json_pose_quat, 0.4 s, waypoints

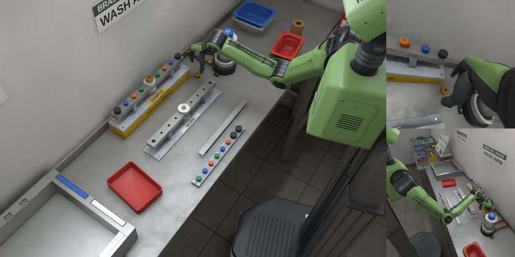R 591 -373 88, 3 4 -100, 72 -70 -1, 43, tips 15 7 124, 15 86 125, 6 44 74, -10 40 66. Base. Camera 256 791 1183, 18 -59 -79, -95 -30 1
{"arm": {"position": [0.591, -0.373, 0.088], "rotation": [0.013, -0.920, -0.390, -0.023], "gripper": 0.043, "thumb": [0.015, 0.007, 0.124], "index": [0.015, 0.086, 0.125], "middle": [0.006, 0.044, 0.074], "ring": [-0.010, 0.040, 0.066]}, "base": [0.000, 0.000, 0.000]}

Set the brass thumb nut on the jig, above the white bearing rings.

{"arm": {"position": [0.592, -0.393, 0.065], "rotation": [0.002, -0.913, -0.409, 0.002]}}
